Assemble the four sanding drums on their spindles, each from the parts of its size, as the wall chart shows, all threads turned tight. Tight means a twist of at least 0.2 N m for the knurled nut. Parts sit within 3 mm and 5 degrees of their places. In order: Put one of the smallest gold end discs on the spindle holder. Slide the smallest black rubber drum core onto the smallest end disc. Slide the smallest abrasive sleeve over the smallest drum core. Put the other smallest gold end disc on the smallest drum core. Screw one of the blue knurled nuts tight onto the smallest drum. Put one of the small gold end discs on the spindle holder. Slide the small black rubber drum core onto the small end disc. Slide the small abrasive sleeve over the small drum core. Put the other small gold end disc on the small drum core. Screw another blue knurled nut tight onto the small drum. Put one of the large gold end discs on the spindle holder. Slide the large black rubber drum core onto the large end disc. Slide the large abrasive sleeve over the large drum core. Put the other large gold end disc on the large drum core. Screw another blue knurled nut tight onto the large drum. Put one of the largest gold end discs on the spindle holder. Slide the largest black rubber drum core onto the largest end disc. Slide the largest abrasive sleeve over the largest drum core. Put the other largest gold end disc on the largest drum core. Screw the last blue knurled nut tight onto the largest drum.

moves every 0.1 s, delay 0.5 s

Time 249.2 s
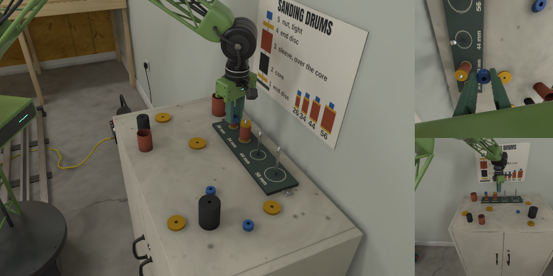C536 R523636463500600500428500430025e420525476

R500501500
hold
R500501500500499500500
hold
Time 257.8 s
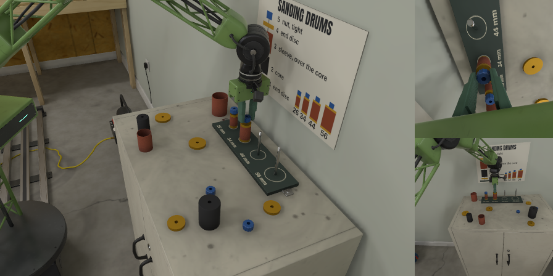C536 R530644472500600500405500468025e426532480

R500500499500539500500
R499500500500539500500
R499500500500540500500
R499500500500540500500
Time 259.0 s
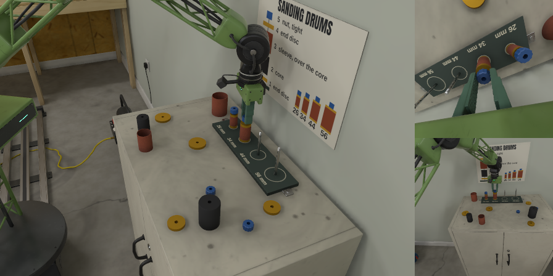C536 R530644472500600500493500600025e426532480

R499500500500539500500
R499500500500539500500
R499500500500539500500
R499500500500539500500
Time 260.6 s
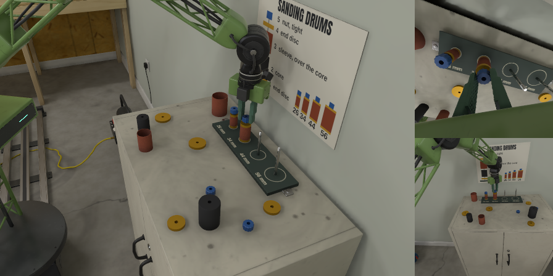C536 R530645472500600500583500444025e426532480

R500500500500464500500
R500500500500461500500
R500500500500461500500
R500500500500461500500
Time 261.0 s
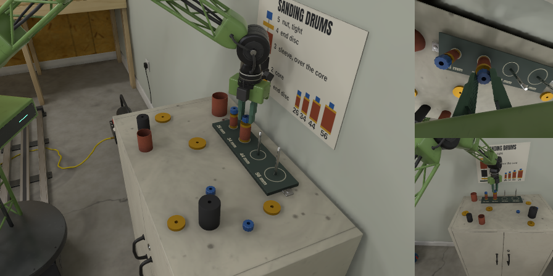C536 R530645472500600500586500450032e426532480

R500500500500461500500
R500500500500461500500
R500500500500461500500
R500500500500461500500
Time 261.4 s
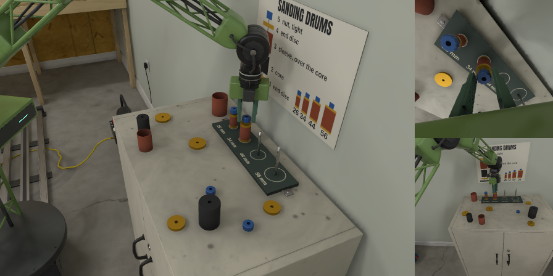C536 R530645472500600500600500505032e426532480

R500500500500461500500
R500500500500461500500
R500500500500461500500
R500500500500461500500
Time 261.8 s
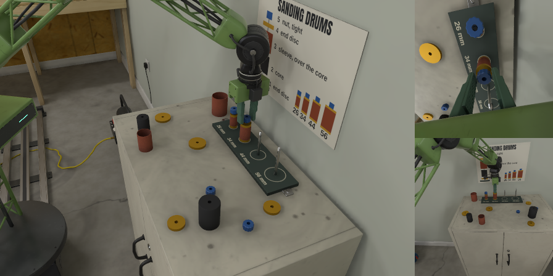C536 R530645472500600500579500561032e426532480

R500500500500461500500
R500500500500461500500
R500500500500461500500
R500500500500461500500
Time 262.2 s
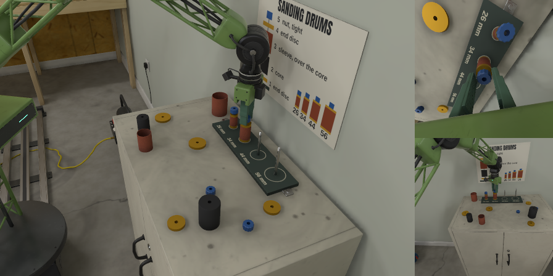C536 R530645472500600500530500595032e426531480

R500500500500461500500
R500500500500461500500
R500500500499461500500
R500500500499461500500
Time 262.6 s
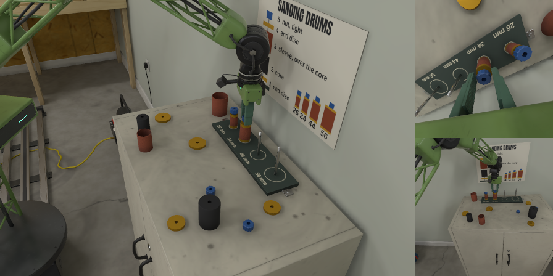C536 R530645472500600500470500595032e426532480

R500500500500461500500
R500500500500461500500
R500500500500461500500
R500500500500461500500
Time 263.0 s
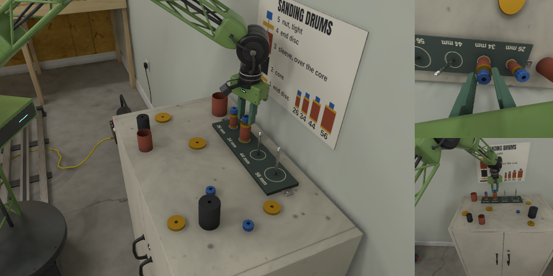C536 R530645472500600500421500561032e426532480

R500500500500461500500
R500500500500461500500
R500500500500461500500
R500500500500464500484
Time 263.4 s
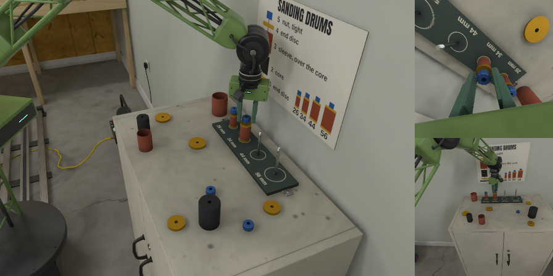C536 R530645472500600500400500505032e426532480

R500500500500491500500
R500500500500522500500
R500500500500537500500
R500500500500540500500
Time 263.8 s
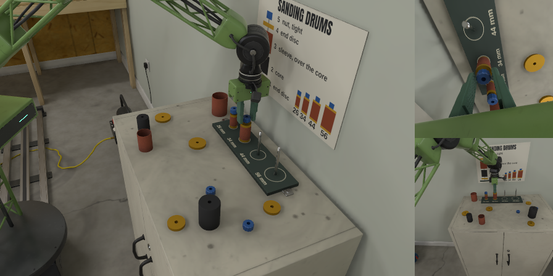C536 R530645472500600500415500447032e426532480

R500500500500540500500
R500500500500539500500
R500500500500539500500
R500500500500539500500
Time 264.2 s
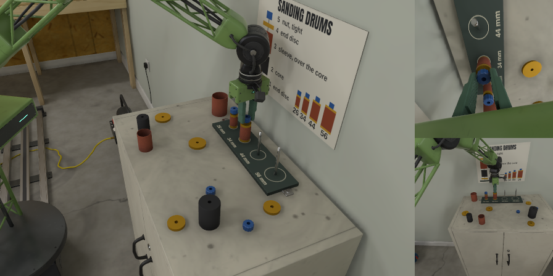C536 R530645472500600500407500462025e426532480

R500500500500539500500
R500500500500539500500
R500500500500539500500
R500500500500539500500
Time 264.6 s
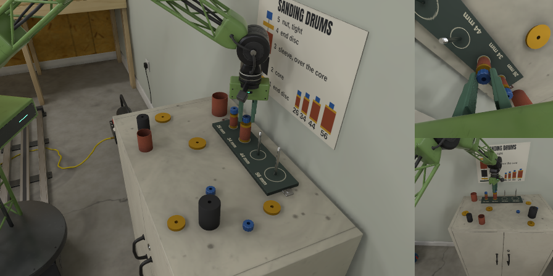C536 R530645472500600500403500523025e426532480

R499500500500539500500
R499500500500539500500
R499500500500539500500
R499500500500540500500
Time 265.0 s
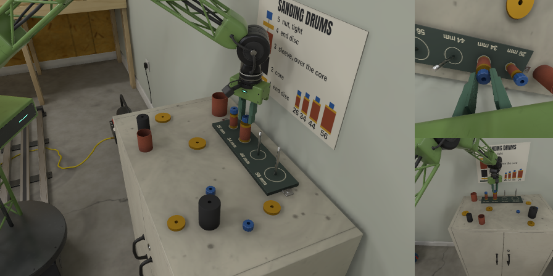C536 R530645472500600500433500574025e426532480

R499500500500540500500
R499500500500539500500
R499500500500539500500
R499500500500539500500
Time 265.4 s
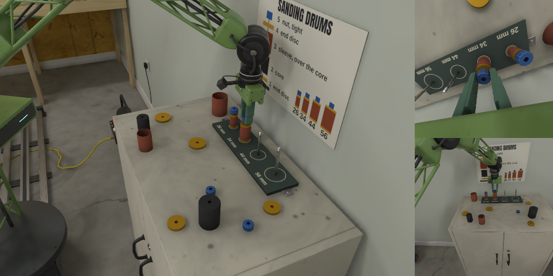C536 R530645472500600500487500599025e426532480

R499500500500539500500
R499500500500539500500
R499500500500539500500
R500500500500539500500
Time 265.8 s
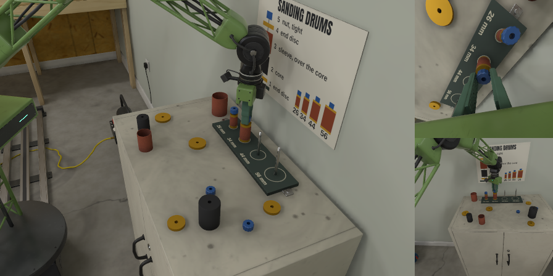C536 R530645472500600500546500589025e426532480

R500500500500539500500
R500500500500539500500
R500500500500539500500
R500500500500539500500
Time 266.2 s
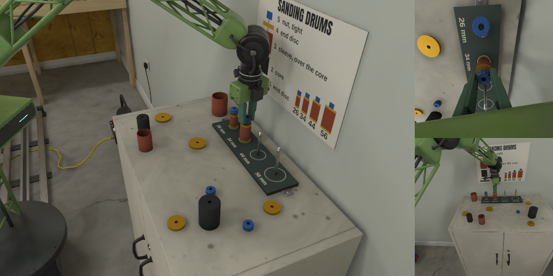C536 R530645472500600500589500547025e426532480

R500500500500539500500
R500500500500534500500
R500500500500519500500
R500500500500506500500
